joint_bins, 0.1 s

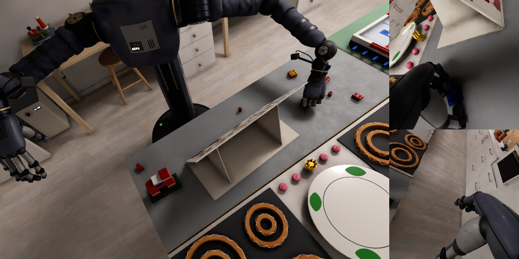R joints 85 43 -53 92 -111 91 -154, 610 -226 335, 0 0 -100, 97 25 0, 96, tips 15 -12 123, 21 106 124, 4 106 125, -13 107 122, -28 104 102. L joints 125 118 -134 80 111 -58 -69, 301 630 -3, 0 0 -100, -91 43 0, 25, tips 16 -19 107, 16 -74 107, 6 -44 74, -10 -40 66, -21 -39 60. Torso joints 667. Base. Camera 893 267 796, -55 -12 -83, 4 98 -17

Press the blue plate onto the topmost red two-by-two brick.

128 128 128 128 128 128 128 255 128 128 128 128 128 128 128 128 128 128 128 128 128 128 128 128 128 128 128 128 128 128 50 128 128 128 128 128 128 128 128 128 128 128 128 128 128 128 128 128 128 128
